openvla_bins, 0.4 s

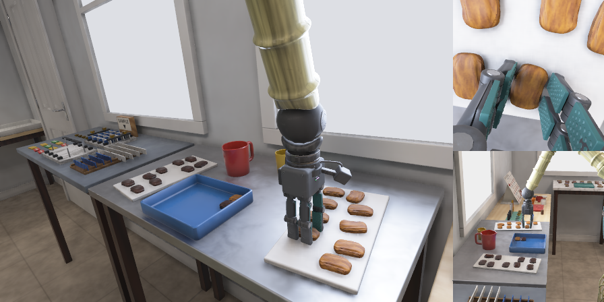R 165 158 597, 13 94 33, -66 33 -68, 39. Base. Camera 391, -12 -94 -32

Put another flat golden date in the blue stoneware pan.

128 128 128 128 128 128 78 128 128 128
